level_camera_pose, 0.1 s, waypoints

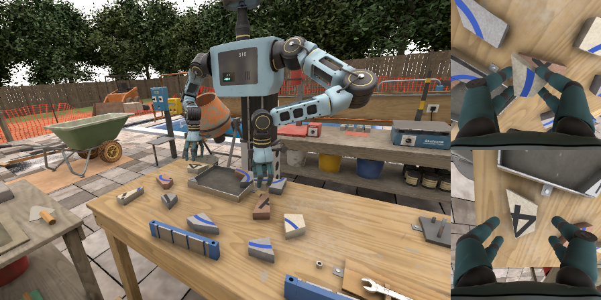R -187 373 991, -8 99 -15, -31 -16 -94, 80, tips 19 -48 131, 19 48 131, -19 48 131, -19 -48 131. L 109 358 662, 0 100 1, 7 1 -100, 30, tips 20 22 129, 19 -25 130, -19 -26 130, -19 26 131. Base. Camera 458, -2 33 94, 100 7 0
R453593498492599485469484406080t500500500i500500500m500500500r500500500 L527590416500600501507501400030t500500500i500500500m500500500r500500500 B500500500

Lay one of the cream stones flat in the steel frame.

R453593498492598484469483406080 L514589424500600500512500401015t498476489i500543475m500543474r500455474
